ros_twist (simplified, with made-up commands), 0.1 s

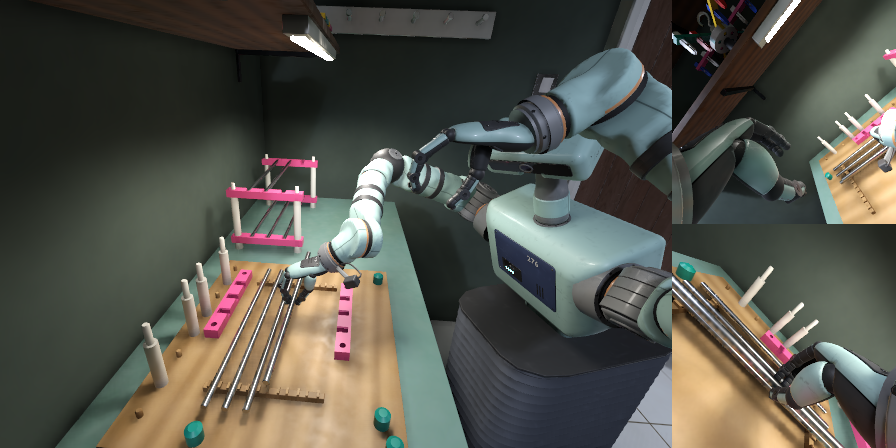R 701 -29 74, 19 -6 -98, 94 -27 20, 8, tips 12 32 105, 18 53 106, 3 52 106. L 537 172 385, 41 -8 -91, -89 16 -42, 43, tips 9 -11 104, 18 -67 106, 4 -67 105. Base. Camera 745 516 512, -21 -88 -42, -98 21 4

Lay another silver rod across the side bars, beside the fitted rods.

right_twist: {linear: {x: -0.060, y: -0.175, z: 0.119}, angular: {x: 0.02, y: 0.08, z: 0.01}}
right_gripper: {position: 0.000}
right_thumb: {thumb_x: 0.000, thumb_y: 0.000, thumb_z: 0.000}
right_index: {index_x: 0.000, index_y: 0.000, index_z: 0.000}
right_middle: {middle_x: 0.000, middle_y: 0.000, middle_z: 0.000}
left_twist: {linear: {x: 0.000, y: 0.000, z: 0.000}, angular: {x: 0.00, y: 0.00, z: 0.00}}
left_gripper: {position: 0.043}
left_thumb: {thumb_x: 0.000, thumb_y: 0.000, thumb_z: 0.000}
left_index: {index_x: 0.000, index_y: 0.000, index_z: 0.000}
left_middle: {middle_x: 0.000, middle_y: 0.000, middle_z: 0.000}
cmd_vel: {linear: {x: 0.000, y: 0.000}, angular: {z: 0.00}}
